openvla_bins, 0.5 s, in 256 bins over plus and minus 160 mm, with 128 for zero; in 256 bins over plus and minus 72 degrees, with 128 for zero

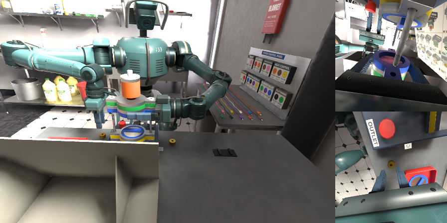R -279 48 669, -5 89 45, 5 45 -89, 30. L -111 -10 534, -100 0 -1, 0 46 -89, 94. Base. Camera 1253, 5 -89 -45

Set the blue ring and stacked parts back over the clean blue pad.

128 128 128 128 128 128 69 127 134 130 128 128 128 194 128 128 128
